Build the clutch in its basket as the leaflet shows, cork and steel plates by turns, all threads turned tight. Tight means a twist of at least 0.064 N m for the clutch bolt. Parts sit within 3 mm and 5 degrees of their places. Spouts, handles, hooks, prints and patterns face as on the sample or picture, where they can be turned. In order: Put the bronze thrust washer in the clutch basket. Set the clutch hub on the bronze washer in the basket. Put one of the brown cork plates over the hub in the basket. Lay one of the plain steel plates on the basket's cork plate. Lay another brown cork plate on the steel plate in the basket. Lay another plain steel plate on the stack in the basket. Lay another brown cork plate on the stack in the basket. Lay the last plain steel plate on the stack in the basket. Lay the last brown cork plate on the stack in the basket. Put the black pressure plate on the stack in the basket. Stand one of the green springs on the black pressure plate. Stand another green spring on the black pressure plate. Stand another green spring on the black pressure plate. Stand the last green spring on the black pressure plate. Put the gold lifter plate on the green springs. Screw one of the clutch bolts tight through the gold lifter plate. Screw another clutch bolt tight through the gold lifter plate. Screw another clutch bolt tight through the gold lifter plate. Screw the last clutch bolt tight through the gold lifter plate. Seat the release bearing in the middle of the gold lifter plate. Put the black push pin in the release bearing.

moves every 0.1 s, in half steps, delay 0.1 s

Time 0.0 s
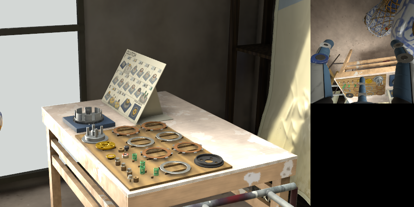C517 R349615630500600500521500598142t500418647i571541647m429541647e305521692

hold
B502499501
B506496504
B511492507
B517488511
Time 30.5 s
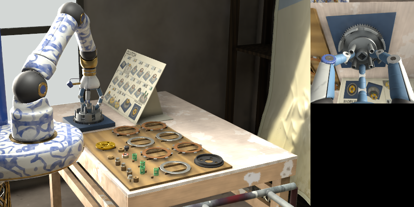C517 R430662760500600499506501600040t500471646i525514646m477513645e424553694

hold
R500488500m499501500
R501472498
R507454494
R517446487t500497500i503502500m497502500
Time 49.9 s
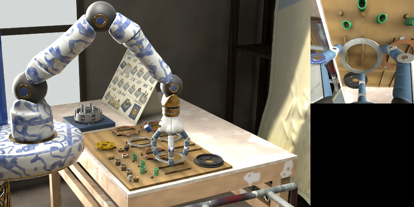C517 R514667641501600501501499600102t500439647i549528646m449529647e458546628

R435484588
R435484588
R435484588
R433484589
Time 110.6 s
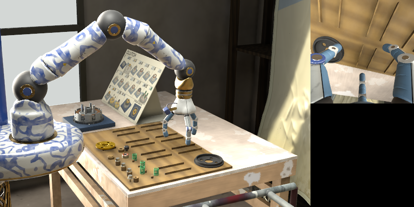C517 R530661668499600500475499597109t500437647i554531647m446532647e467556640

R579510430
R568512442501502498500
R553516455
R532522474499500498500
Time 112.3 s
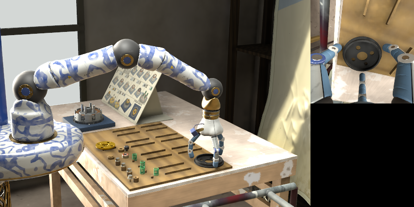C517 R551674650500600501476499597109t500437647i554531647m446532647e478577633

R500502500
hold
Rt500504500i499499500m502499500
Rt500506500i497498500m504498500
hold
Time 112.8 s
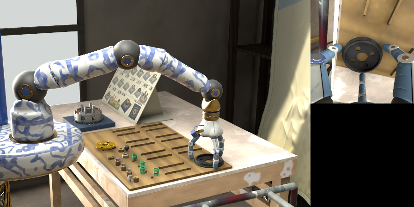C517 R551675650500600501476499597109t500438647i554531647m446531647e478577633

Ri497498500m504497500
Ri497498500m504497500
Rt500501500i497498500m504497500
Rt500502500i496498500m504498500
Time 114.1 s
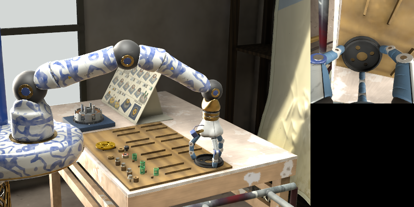C517 R551675650500600501476499597092t500445647i547527647m454526647e478577633

R497474503
R485462513
R468458526
R447464545500498500500
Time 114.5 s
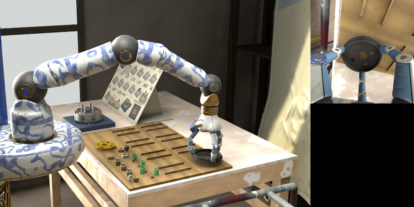C517 R549669652500600501476499597092t500445647i547527647m454526647e477574633

R428476561
R419484570500496500500
R417486571
R419484572
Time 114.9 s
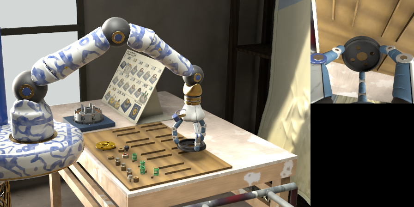C517 R534664665501600501474500596092t500445647i547527647m454526647e470560638

R419484572501498502500
R419484570501496502500
R417486571
R417486573501498502500
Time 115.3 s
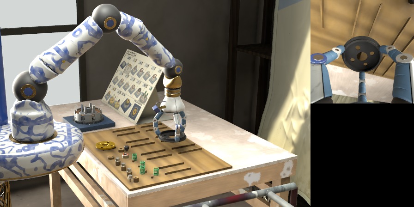C517 R516661680501600501472500596092t500445647i547527647m454526647e461550644

R419484572501496502500
R419484570
R419486570
R419486572501498502500
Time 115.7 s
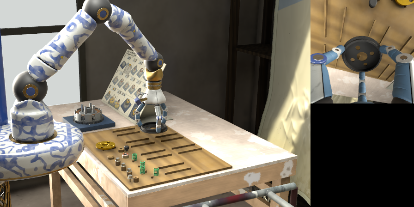C517 R499658696501600501470499595092t500445647i547527647m454526647e453544652

R419484572501496502500
R419484570500496500500
R419484570
R419484572501498502500
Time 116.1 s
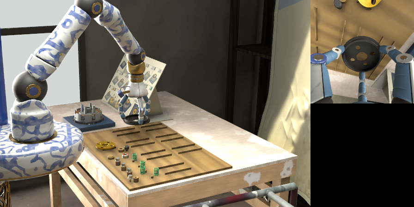C517 R481655711501600501468499595092t500445647i547527647m454526647e445540659

R419486570501496502500
R419486570
R419484572500498500500
R419484572500496500500
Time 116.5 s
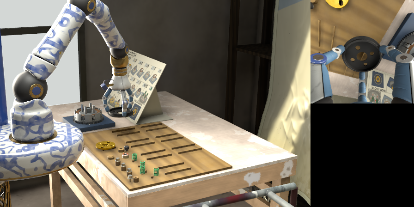C517 R464652726501600501466499594092t500445647i547527647m454526647e439539666

R419486570501496502500
R419490570501496502500
R419492572
R417496573
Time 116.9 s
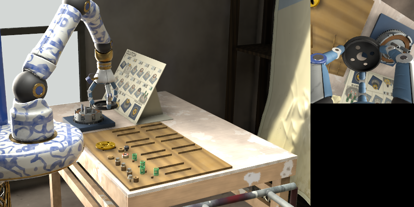C517 R447650742500600500464500593092t500445647i547527647m454526647e433540675

R419498570500498500500i491494500m510493499
R430500560
R445504548502498501500
R467514529502498501500
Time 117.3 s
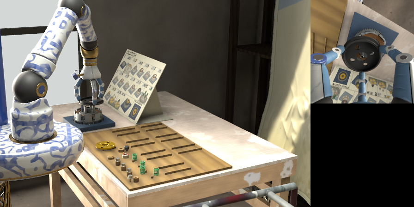C517 R431650756500600500463500593092t500444647i547526647m454526647e427545685

R485520513
R495514504
hold
hold
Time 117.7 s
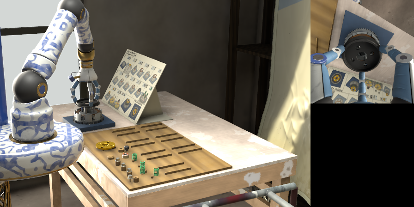C517 R428653759500600501462499593092t500444647i547526647m454526646e425548689

hold
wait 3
R500500500500498500500
R503500503498496501500
R503500503
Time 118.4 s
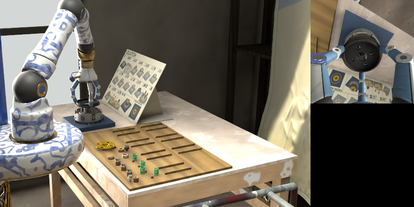C517 R428653759500600501461499592092t500444647i547526647m454526646e426548688

R501502502
R500504500
R500508500
R500510500
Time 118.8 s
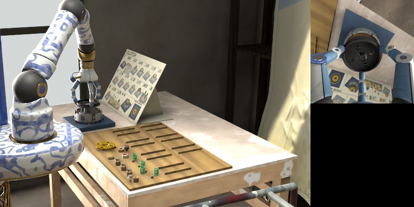C517 R428654759500600500461500592092t500444647i547526647m454526646e426549689

R499510498
R500510500
R500510500
R500510500
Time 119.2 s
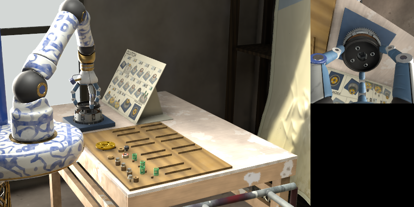C517 R428656759499600500461500592092t500444647i547526647m454526646e426550690

R501510498
R502510499
R500510500
R500510500
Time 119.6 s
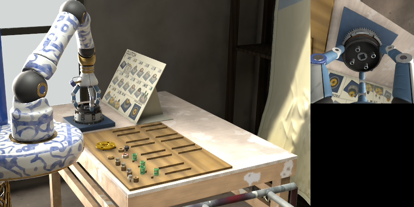C517 R428659759499600500461500592092t500444647i547526647m454526646e427551691

R500508500
R502508499
R500510500
R500508500
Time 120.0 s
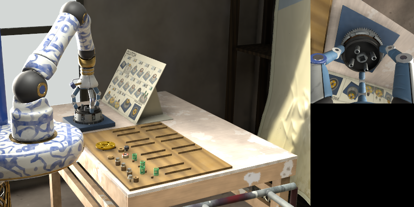C517 R428661759499600500461500592092t500444647i547526647m454526646e427552692

hold
Rt500504500i495497500m505497500
Rt500501500i499500500m499500500
R500500500t500499500i501501500m499501500
Rt500499500i501501500m498501500
Rt500499500i502501500m498501500
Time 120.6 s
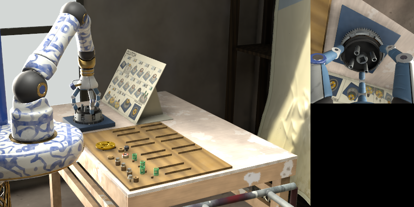C517 R428662759500600500461500592094t500443647i548526647m454526646e427552692

Rt500499500
Ri502502500m497502500
Rm496502500
hold
Rm495503500
Ri502503500
Ri503503500m494503500
Rt500501500
R500494500m494504500
R502482499m493504500
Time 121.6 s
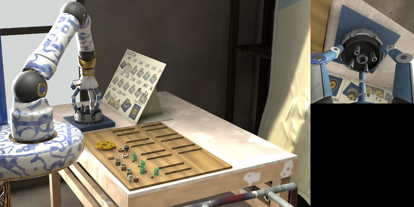C517 R428662759499600500461500592095t500441647i548527647m454526646e427552692

R509476481i501501500m497502500
R524478449i499499500m501500500
R537486422t500507500i496498500m506497500
R545494407t500512500i491495500m511494500
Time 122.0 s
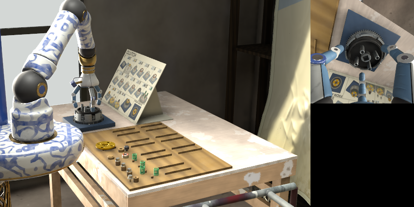C517 R430658754500600500461500592101t500442647i551529647m448529646e428548688

R547500400i490495500m511494500
R547502398i490494500m511494500
R547502398t500505500i490494500m511494500
R547504400t500509500i490494500m510494500
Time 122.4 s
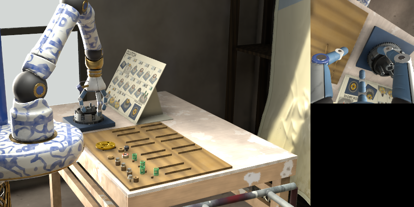C517 R440657734500600501461499592078t500454647i541524647m459523646e431539674

R547504400t500512500i489494500m510494500
R549506398t500512500i489494500m510494500
R548506396t500512500i489494500m510494500
R549506398t500512500i495497500m509495500
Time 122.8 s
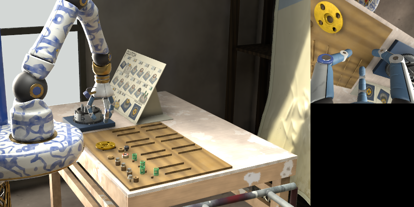C517 R450658712499600501461499592051t500465647i529517647m471516647e432533662

R549506400t500505500i495497499m504498500
R549506398t500502500i498499499
R549504398t500506498i489494496m509495497
R549504398t500502500i498499500m502499500
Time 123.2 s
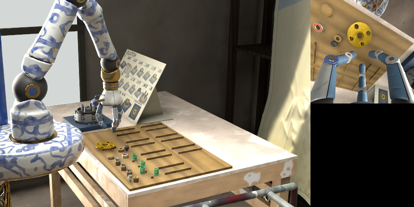C517 R461660691499600501461499592034t500475647i522513647m478512647e434531651

R549506398t500506498i494496498m507496497
R547506398t500499501i503501502m497502501
R547506398499500498500
R549504398
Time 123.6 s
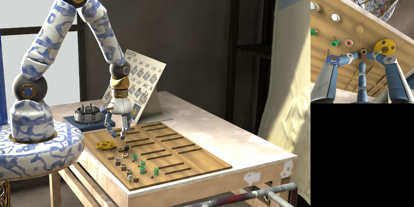C517 R471661669499600501461499592023t500480645i517510645m484509645e436530640

R549504398
R549506398
R547506400
R546504403
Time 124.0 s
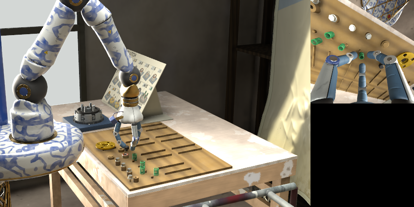C517 R481662647500600501461499592029t500478647i520511647m480511646e439531629

R541506415
R532510432
R522518456
R512524476
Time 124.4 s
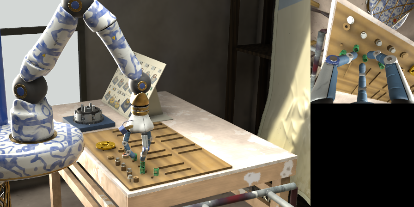C517 R490664629500600501461499592029t500478647i520511647m480512646e443535619

R503522491
R499510498500500500500
hold
hold
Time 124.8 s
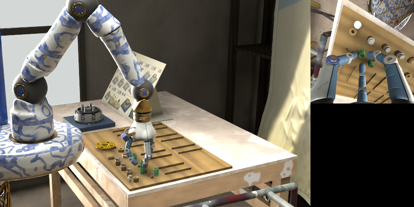C517 R491668625500600501461499592029t500478647i520511647m480512646e446537617

hold
hold
R500508500
R500516500
R502520499
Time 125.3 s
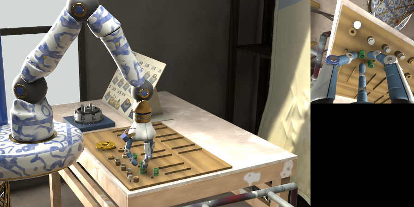C517 R491669625500600501461499592029t500478647i520511647m480512646e447537617

R500520500
hold
hold
hold
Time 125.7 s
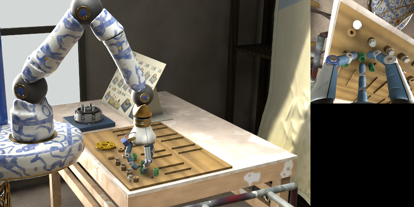C517 R491672625500600501461499592029t500478647i520511647m480512646e449539617

Rt500505500i495498500m504498500
hold
Rt500505500i495497500
Rt500505500i495497500m504498500
Rt500505500i495497500m504498500
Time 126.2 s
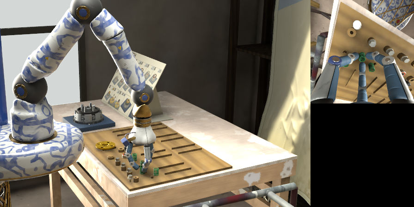C517 R491672625500600501461499592021t500482647i516509647m483510646e449539617

Rt500505500i495497500m504498500
Rt500501500i499499499m504497500
Rt500503498i496497497m502498498
Rt500506497i491495495m506496496
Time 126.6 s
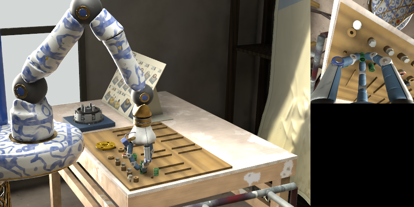C517 R491672625500600501461499592014t500486647i513508648m486508647e449539617

Rt500506497i492496496m505497497
Rt500504498i494497497m504498498
hold
Rt500504498
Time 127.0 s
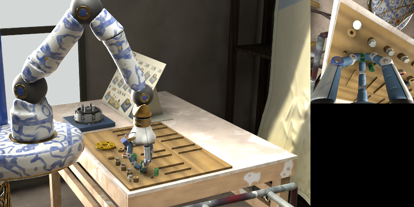C517 R491672625500600501461499592013t500486647i512508647m486508646e449539617

Ri495496498
hold
R500494500
R500482500
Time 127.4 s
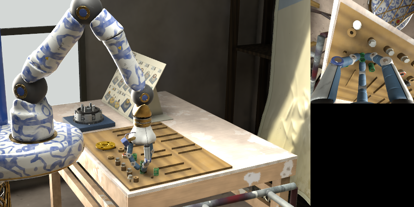C517 R491672625500600501461499592013t500486646i512507647m486508646e449539617

R495468510
R487458525
R475462549
R462474574500502500500
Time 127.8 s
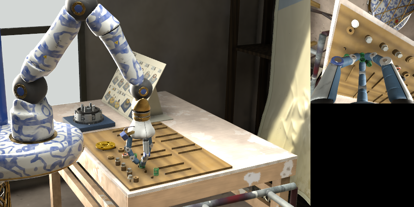C517 R490666628500600501461499592013t500486646i512507647m486508646e445536619

R452484590500504500500
R449486595i494495497
R451486596501504502500t500505498m505497498
R451486596t500506498i493495496m506496497
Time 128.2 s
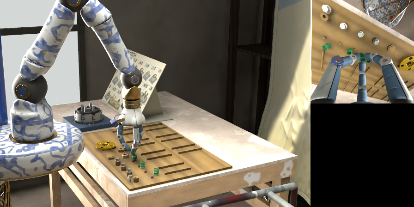C517 R481661645501600500462500593013t500486647i512507647m486508646e438531629

R450486597502502501500i493495496
R450484597502504499500
R449484595t500506497
R450486597501502502500
